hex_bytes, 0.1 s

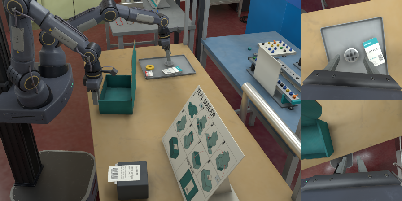R -236 815 1200, 0 100 0, -5 0 -100, 30. L 106 910 1808, 21 98 -1, -6 0 -100, 76. Base. Camera 977, 0 56 83, 100 0 0

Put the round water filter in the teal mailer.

800800800800800800BA37D57FD89F800800800502800800800
